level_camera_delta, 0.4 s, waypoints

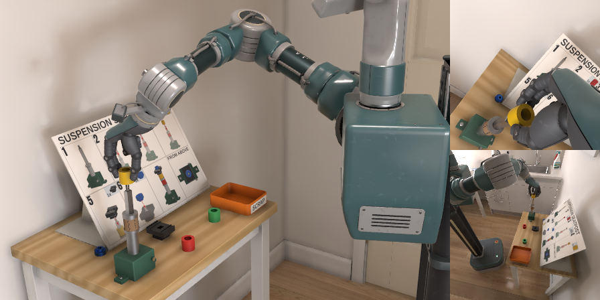R -223 468 1106, 0 100 1, -82 -1 57, 26, tips 16 26 124, 23 66 125, 6 66 125, -10 40 59, -21 40 53. Base. Camera 1469, -1 36 93, 100 3 0

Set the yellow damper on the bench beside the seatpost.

R525502546500500500486t500510498i500496499m500495498r499501498l500501498
